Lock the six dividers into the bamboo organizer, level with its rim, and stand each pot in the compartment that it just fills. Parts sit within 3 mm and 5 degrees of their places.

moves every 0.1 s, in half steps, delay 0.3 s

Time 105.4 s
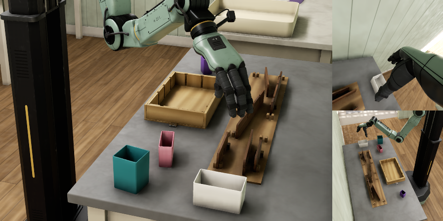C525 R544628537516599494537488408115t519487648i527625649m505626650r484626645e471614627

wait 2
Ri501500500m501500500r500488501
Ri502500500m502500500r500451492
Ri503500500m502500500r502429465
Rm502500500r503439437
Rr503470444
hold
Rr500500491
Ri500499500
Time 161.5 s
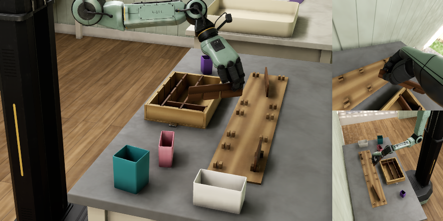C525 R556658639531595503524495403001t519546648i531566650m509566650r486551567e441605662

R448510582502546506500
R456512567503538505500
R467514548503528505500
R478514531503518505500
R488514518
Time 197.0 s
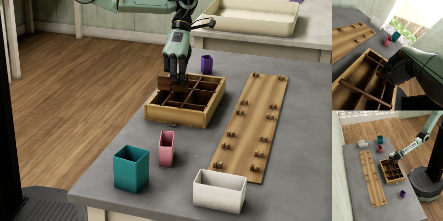C525 R515663655500600495471495404001t519546649i531564651m508566650r486551567e436591678

Rt504518494
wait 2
R498502501498506497500
R497502502495512496500
R498504501495510496500i497488495
R500506500
R497508499499502498500
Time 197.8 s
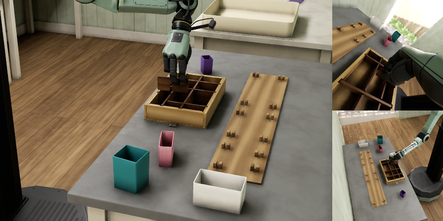C525 R515664655501600494469495405001t519545649i531564651m508566650r486551567e436591679

R497508499498502497500
R498510501499500496500
R497510502499500496500
R494506502
R496504501
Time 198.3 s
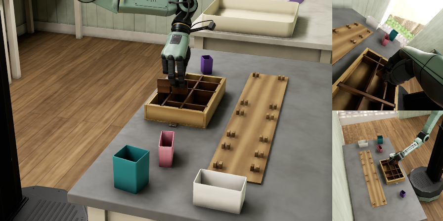C525 R515665655504600491465493407001t519545649i531564650m508566650r486551567e436591679

R498504501501500502500
R500508500502500506500
R502512499503500508500
R502514499503500508500
R500514500502500506500
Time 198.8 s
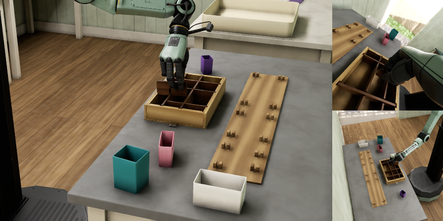C525 R514667655505600492465494407001t520545649i532564650m508566650r486551567e436591679

R500512500
R498508501
hold
hold
R497500499
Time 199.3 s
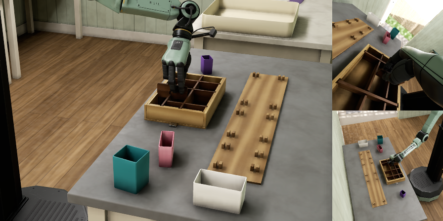C525 R515670655500600493465493407001t520545649i532564650m508566650r486551567e440588679

hold
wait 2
R498506501
R498514501
R498516501
R497518499
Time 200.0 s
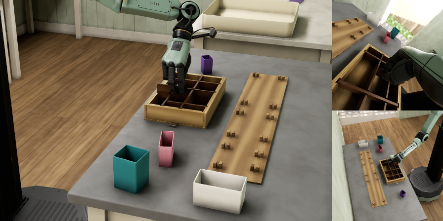C525 R515671655500600493465493407001t520545649i532564650m508566650r486551567e441588679

R497518499
R497518499
R498518501
R498516501
R500514500501500502500
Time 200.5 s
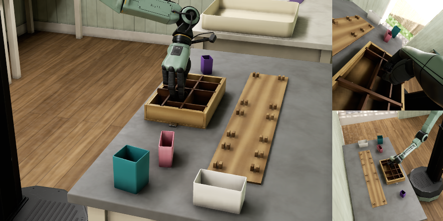C525 R515676655500600493465493407001t520545649i532564650m508566650r486551567e443586679

R502512499
hold
hold
hold
hold
